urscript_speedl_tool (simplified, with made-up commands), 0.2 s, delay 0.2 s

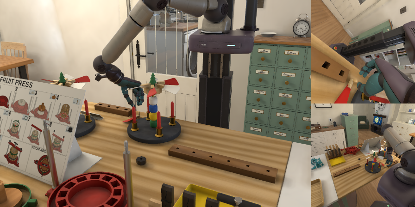R -102 474 1220, 31 90 -29, 67 1 74, 22, tips 15 28 124, 23 65 125, 6 65 126, -10 40 66, -21 39 59. Base. Camera 537, -1 36 93, 100 3 0

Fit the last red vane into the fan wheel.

speedl(in_tool([-0.011, -0.001, 0.038, 0.05, 0.13, 0.12]), a=5)
rq_move(195)
set_thumb([0.000, 0.000, 0.000])
set_index([0.000, 0.000, 0.000])
set_middle([0.000, 0.000, 0.000])
set_ring([0.000, 0.000, 0.000])
set_little([0.000, 0.000, 0.000])
set_base([0.000, 0.000, 0.00])
